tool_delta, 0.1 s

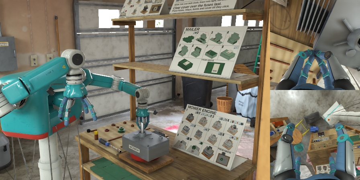R -220 307 981, 1 100 1, 32 -1 95, 126, tips 0 -73 123, 72 0 123, 0 72 123, -72 0 123. L 38 591 1636, 0 100 0, 31 0 -95, 7, tips 0 10 124, 10 0 125, 0 -11 125, -12 0 125. Base. Camera 751, 0 21 98, 100 2 0

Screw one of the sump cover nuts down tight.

R500500500i500500500r500500500 L500500501500500500493t500493495i488500492m500514491r516500491 B500500500
